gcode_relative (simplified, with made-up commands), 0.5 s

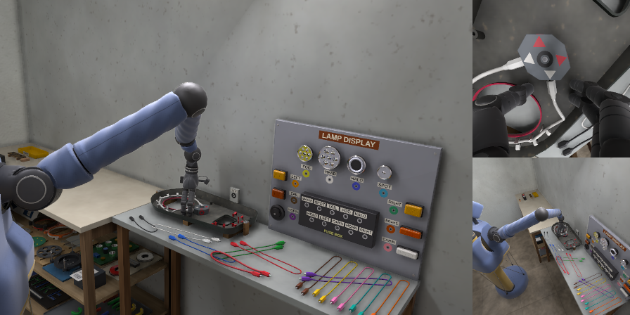R 561 -761 49, 1 5 -100, -96 28 1, 66, tips 0 -44 175, 15 44 176, -15 45 178. Base. Camera -1273 -596 832, 94 -19 -28, -19 -98 4

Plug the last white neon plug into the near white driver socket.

G91 G1 X15.7 Y40.7 Z22.4 A0.5 B2.2 C-5.7 S79.2
M100 (thumb) 0.0 4.5 0.3
M100 (index) 0.0 2.1 0.8
M100 (middle) 0.0 2.8 0.8
M100 (base) 0.1 -0.1 0.0
